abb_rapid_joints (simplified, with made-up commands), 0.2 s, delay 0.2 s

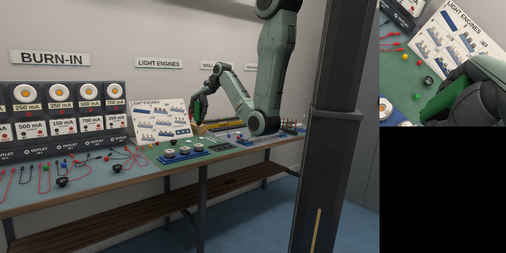R joints 36 -4 135 10 -95 -13, 442 -193 1019, 0 -1 -100, 95 -32 0, 36, tips 23 29 149, 31 84 150, 8 83 150, -14 52 68. Torso joints 750. Base. Camera -24 826 1233, 44 -86 -24, -89 -46 2
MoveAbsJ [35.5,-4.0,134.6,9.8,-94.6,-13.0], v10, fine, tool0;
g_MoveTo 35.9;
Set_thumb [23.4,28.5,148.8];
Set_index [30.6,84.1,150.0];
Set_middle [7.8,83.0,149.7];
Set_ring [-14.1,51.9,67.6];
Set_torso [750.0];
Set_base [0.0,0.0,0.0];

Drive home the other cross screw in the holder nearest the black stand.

MoveAbsJ [28.1,-5.3,135.6,-0.8,-92.9,0.8], v300, fine, tool0;
g_MoveTo 21.0;
Set_thumb [22.5,54.8,140.8];
Set_index [29.3,69.1,146.2];
Set_middle [7.1,71.8,146.0];
